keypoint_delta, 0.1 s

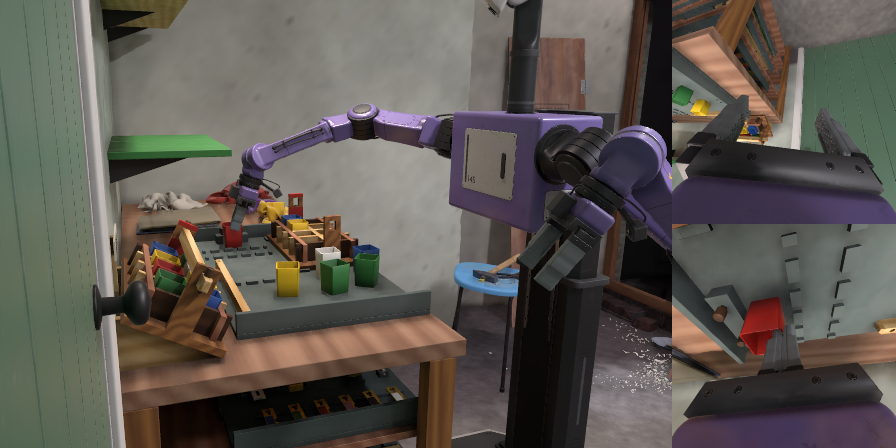R -293 388 1642, -33 94 -8, 33 3 -94, 2. L 310 260 837, -57 82 5, -8 0 -100, 94. Base. Camera 470, 0 23 97, 100 -1 0

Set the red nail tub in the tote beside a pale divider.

R511478495501500496498500504 L500500500 B500500500
